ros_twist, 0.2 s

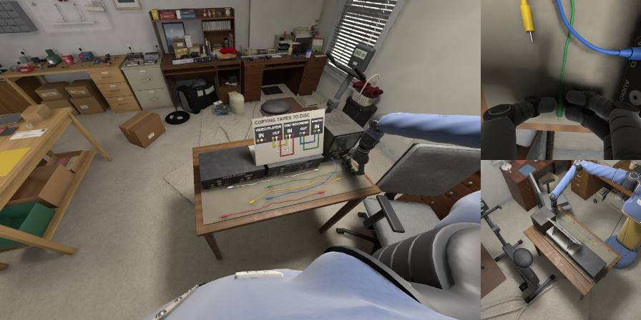R 584 -835 14, 0 -12 -99, 100 0 0, 14, tips 0 -18 159, 15 18 160, -15 17 160. Base. Camera 131 -29 811, 65 -15 -75, -23 -97 -1

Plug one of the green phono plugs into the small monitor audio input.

twist: {linear: {x: -0.004, y: 0.001, z: 0.004}, angular: {x: 0.00, y: 0.00, z: 0.00}}
gripper: {position: 0.006}
thumb: {thumb_x: 0.000, thumb_y: 0.012, thumb_z: 0.000}
index: {index_x: 0.000, index_y: -0.021, index_z: 0.000}
middle: {middle_x: 0.000, middle_y: -0.022, middle_z: 0.000}
cmd_vel: {linear: {x: 0.000, y: 0.000}, angular: {z: 0.00}}
